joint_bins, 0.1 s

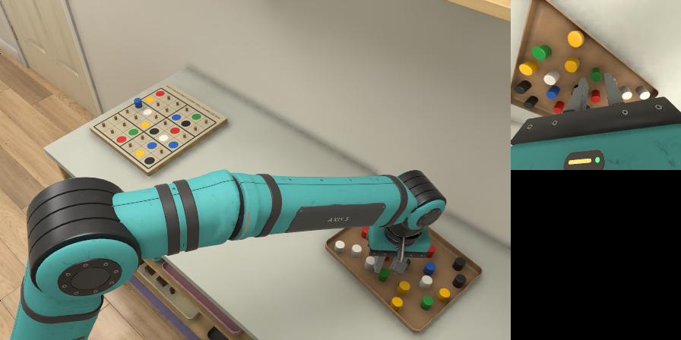R joints 5 21 91 0 68 -65, 841 -69 48, 0 0 -100, -87 50 0, 30. Camera 364 -394 886, 31 61 -73, 89 -45 0

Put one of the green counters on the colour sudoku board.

128 128 129 128 127 128 69
